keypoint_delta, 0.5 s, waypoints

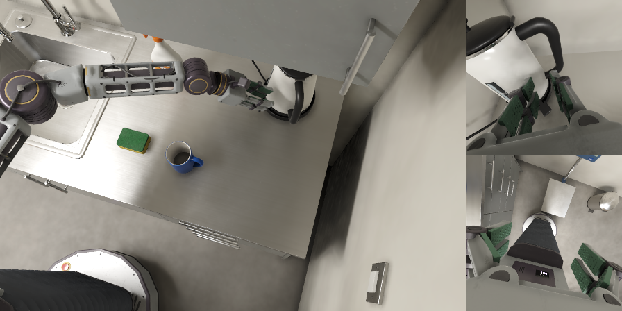R -430 641 -245, 0 100 0, -30 0 -96, 112. L 39 974 504, 78 62 2, 3 -1 -100, 32. Camera 2035, -5 95 32, 100 5 0

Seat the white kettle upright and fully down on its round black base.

R502501500500499501500499501 L538482462517475482517476512
